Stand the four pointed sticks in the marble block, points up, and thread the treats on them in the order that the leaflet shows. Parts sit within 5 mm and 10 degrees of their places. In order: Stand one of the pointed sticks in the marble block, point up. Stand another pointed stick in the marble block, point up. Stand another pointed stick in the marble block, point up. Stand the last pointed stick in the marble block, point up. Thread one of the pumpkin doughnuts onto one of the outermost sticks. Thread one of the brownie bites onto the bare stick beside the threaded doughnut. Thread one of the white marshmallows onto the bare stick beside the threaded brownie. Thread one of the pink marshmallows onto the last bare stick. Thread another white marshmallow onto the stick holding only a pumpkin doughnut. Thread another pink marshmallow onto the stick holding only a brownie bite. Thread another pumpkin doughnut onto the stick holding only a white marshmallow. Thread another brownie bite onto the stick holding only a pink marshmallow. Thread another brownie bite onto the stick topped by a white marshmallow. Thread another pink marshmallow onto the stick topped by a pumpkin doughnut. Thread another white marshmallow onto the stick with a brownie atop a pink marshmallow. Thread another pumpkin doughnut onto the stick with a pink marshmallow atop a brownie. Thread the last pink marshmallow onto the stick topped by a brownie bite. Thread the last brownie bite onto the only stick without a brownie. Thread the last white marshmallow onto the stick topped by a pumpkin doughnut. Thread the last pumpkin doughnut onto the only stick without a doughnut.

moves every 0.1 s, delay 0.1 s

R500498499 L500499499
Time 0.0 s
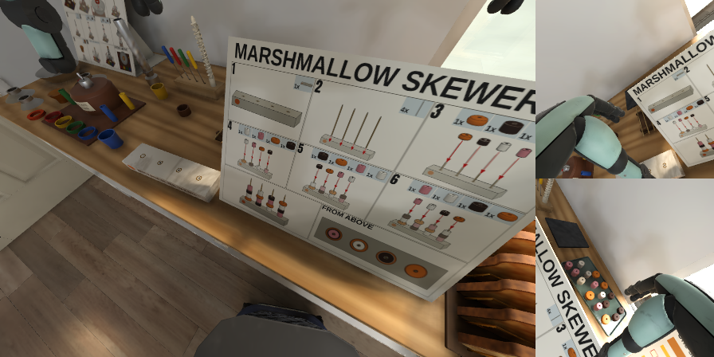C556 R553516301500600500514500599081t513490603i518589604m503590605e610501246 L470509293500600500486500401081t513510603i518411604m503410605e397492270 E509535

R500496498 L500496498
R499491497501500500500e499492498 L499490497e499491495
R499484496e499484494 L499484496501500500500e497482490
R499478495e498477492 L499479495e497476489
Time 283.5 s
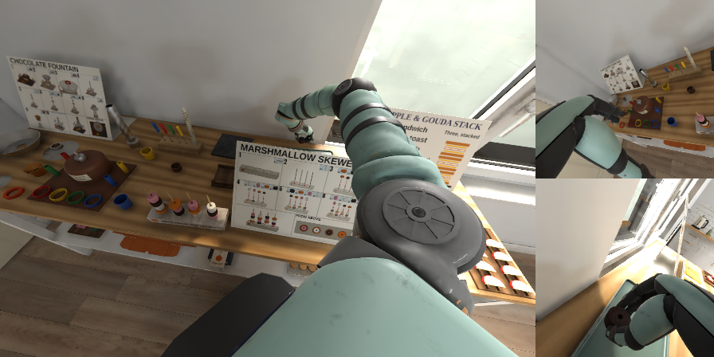C551 R542629418500595531600500500022t513522604i517557605m503556605e549547348 L412521282500600500563500422081t513510603i518411604m503410605e392496200 E461547

R448489502500498500500
R448489503500498500500
R449489502501497500500
R449489499501496500500
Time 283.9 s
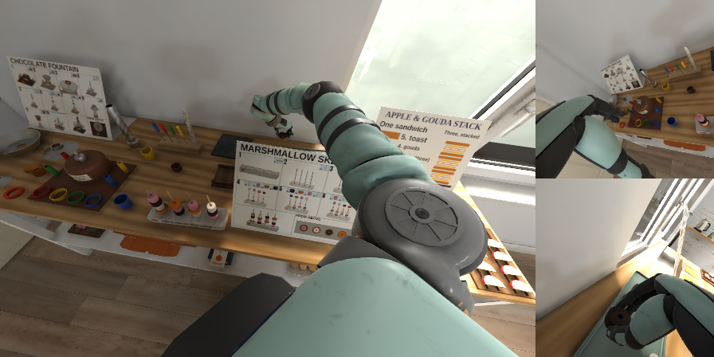C551 R519625419499595530600500503021t512523604i517557605m503557605e532549348 L412521282500600500563500422081t513510603i518411604m503410605e392496200 E461547

R449489495501495500500
R450489489501493501500
R451490484500491501500
R454491479500489500500
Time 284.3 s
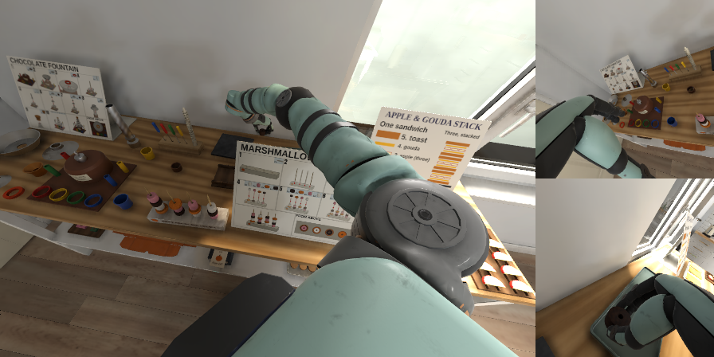C551 R497621417496595531599500512021t512523604i517557605m503556605e517552345 L412521282500600500563500422081t513510603i518411604m503410605e392496200 E461547

R456491474501487500500
R459491469501486501500
R462491466500485501500
R465492463499484500500
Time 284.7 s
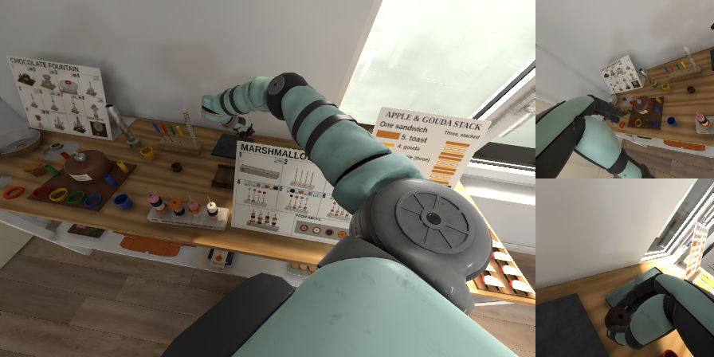C551 R477617405490595530595500532021t512523604i517557605m503556605e512545343 L412521282500600500563500422081t513510603i518411604m503410605e392496200 E461547

R467493461500483500500
R469493459500483500500
R471492457499482501500
R474490455499482501500
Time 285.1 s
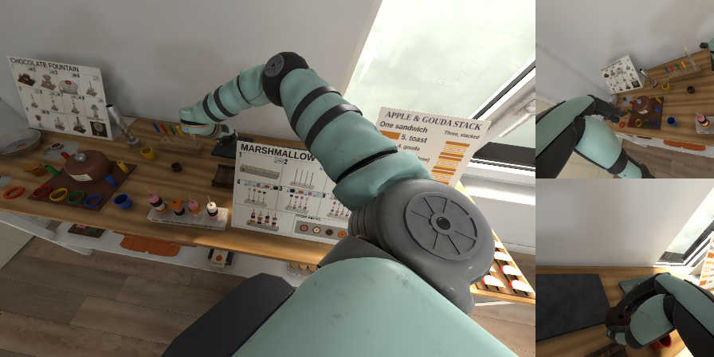C551 R462615388483595527583500555021t512523604i517557605m503556605e509536341 L412521282500600500563500422081t513510603i518411604m503410605e392496200 E461547

R478489454500482500500
R482488453500482500500
R486488452499482500500
R489487451499482500500
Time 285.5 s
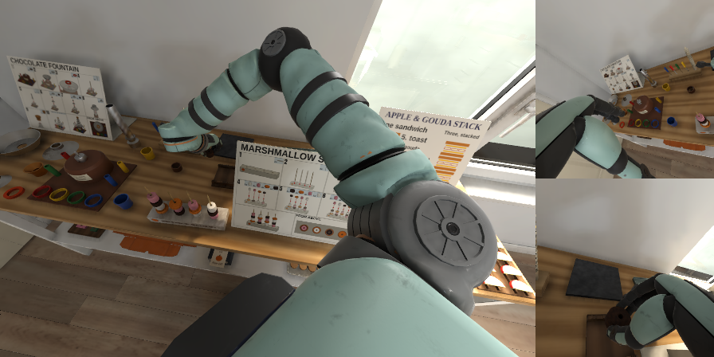C551 R452610367475595521565500576021t512523604i517557605m503556605e507527338 L412521282500600500563500422081t513510603i518411604m503410605e392496200 E461547

R492486450500482500500
R493486450500482500500
R494486452499483500500
R495488460499486500500
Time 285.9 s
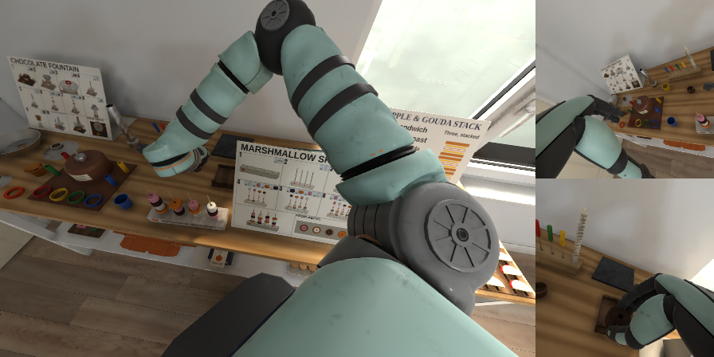C551 R448605345470594514542499591021t512523604i517557605m503556605e506518335 L412521282500600500563500422081t513510603i518411604m503410605e392496200 E461547

R496491470499489500500
R498494484
hold
hold
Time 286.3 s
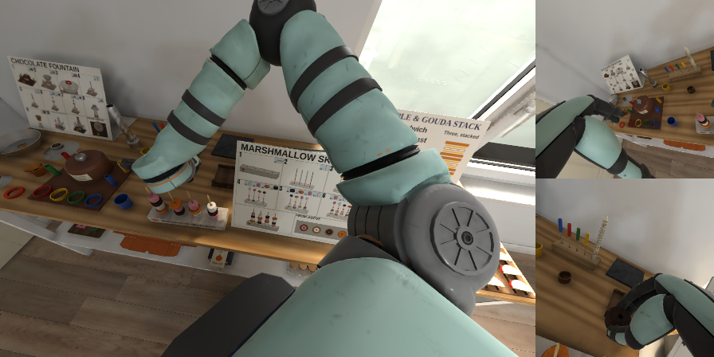C551 R446602335469595510530500595021t512523604i517557605m503556605e504514332 L412521282500600500563500422081t513510603i518411604m503410605e392496200 E461547

R502499500500500500500
R502499498
R501499489
R501500481
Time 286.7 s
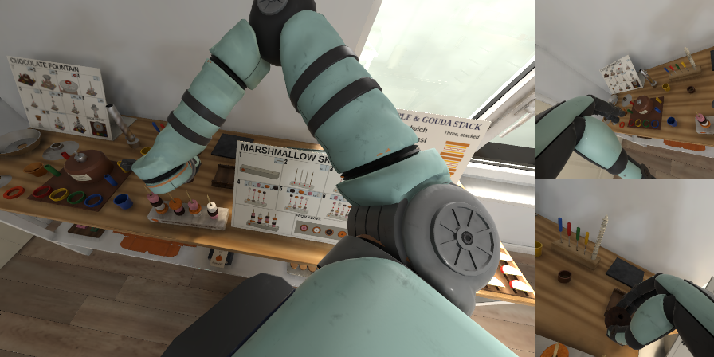C551 R447602334469595510530500595021t512523604i517557605m503556605e504514331 L412521282500600500563500422081t513510603i518411604m503410605e392496200 E461547

R501503481
R501505485t502509498
R501505492
R502505498
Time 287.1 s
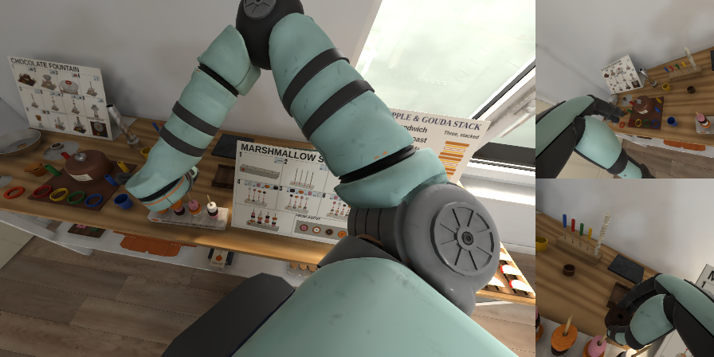C551 R447604327469595510530500595021t512523604i517557605m503556605e500515329 L412521282500600500563500422081t513510603i518411604m503410605e392496200 E461547

R502506500
R501506499
hold
hold
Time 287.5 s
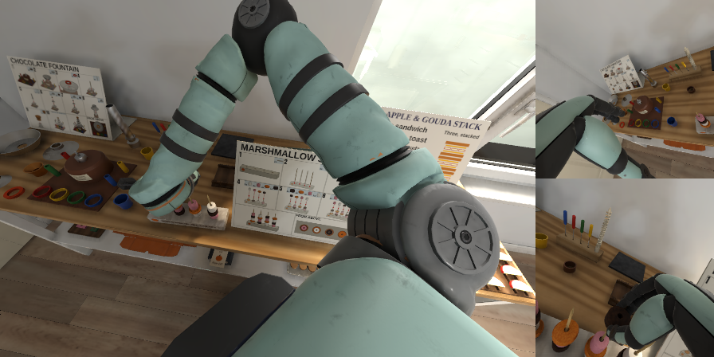C551 R447607326469595510530500595021t512523604i517557605m503556605e499517329 L412521282500600500563500422081t513510603i518411604m503410605e392496200 E461547

hold
hold
R502499500
R503499501
hold
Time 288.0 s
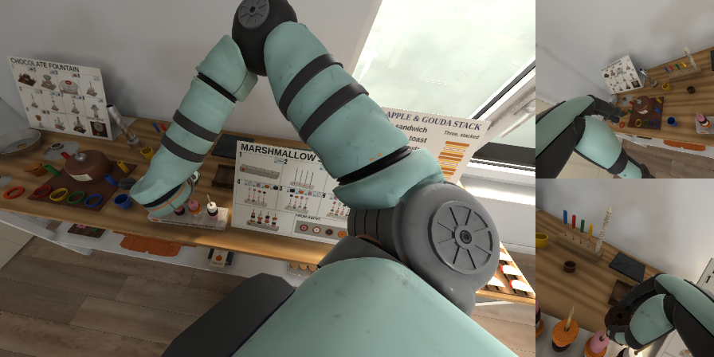C551 R447607327469595510530500595021t512523604i517557605m503556605e499517329 L412521282500600500563500422081t513510603i518411604m503410605e392496200 E461547

R502499500
hold
hold
R500508499
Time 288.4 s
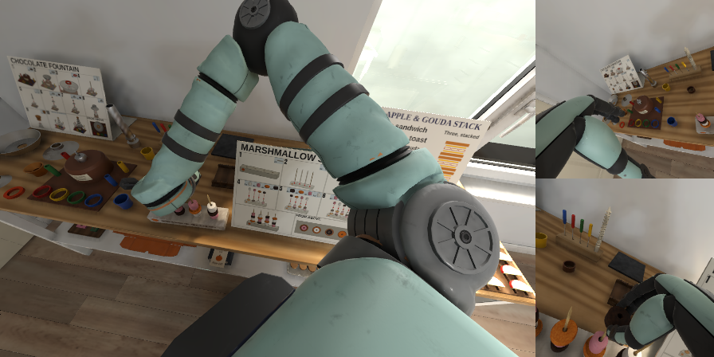C551 R447607327469595510530500595021t512523604i517557605m503556605e499517330 L412521282500600500563500422081t513510603i518411604m503410605e392496200 E461547

R499519498
R499524497
R499524497
R500519498
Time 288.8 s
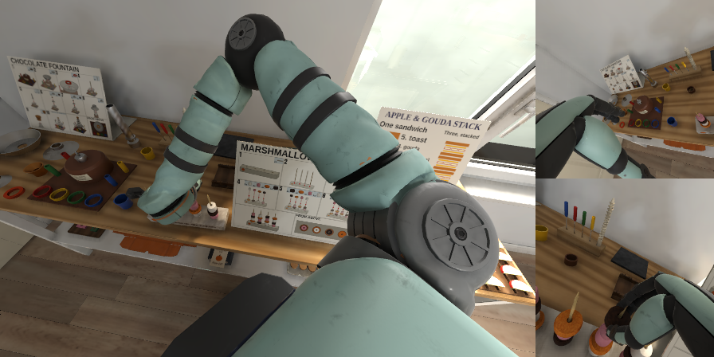C551 R446616326469595510530500595021t512523604i517557605m503556605e496523329 L412521282500600500563500422081t513510603i518411604m503410605e392496200 E461547

R502512498
R502505498
hold
hold
